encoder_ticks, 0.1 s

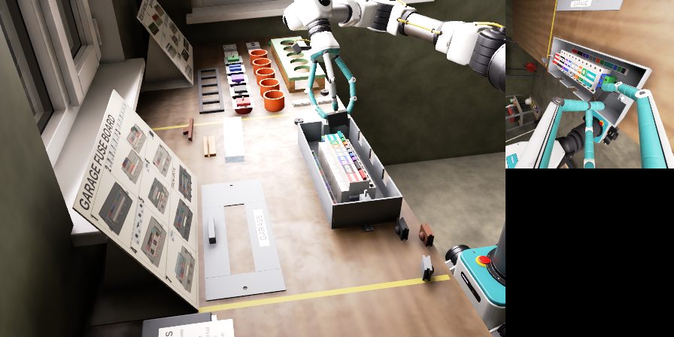R joints 116 66 -85 99 -50 81 -46, 552 -149 124, -7 64 -76, -19 -76 -62, 49, tips 0 25 182, 31 16 200, -30 15 200. Torso joints 132. Base. Camera 856 874 666, -6 -83 -56, -99 12 -6
3366,2797,1078,3179,1479,2973,1526,49,0,25,182,31,16,200,-30,15,200,132,0,0,2048

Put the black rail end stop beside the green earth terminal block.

3303,2823,1093,3195,1459,2899,1375,34,0,26,182,19,13,198,-18,13,198,132,0,0,2048
